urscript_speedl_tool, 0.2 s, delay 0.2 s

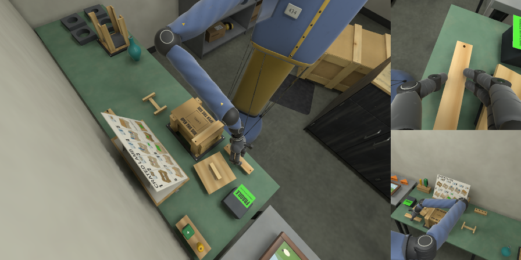R 331 1003 297, 30 89 -35, -61 -10 -79, 36, tips 0 -30 176, 15 25 177, -15 32 178. Base. Camera 1059, 6 90 43, 100 -6 0

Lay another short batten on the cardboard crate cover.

speedl(in_tool([0.077, 0.018, -0.149, 0.00, 0.00, 0.00]), a=5)
rq_move(223)
set_thumb([0.000, 0.000, 0.000])
set_index([0.000, -0.002, 0.002])
set_middle([0.000, 0.000, -0.004])
set_base([0.000, 0.000, 0.00])
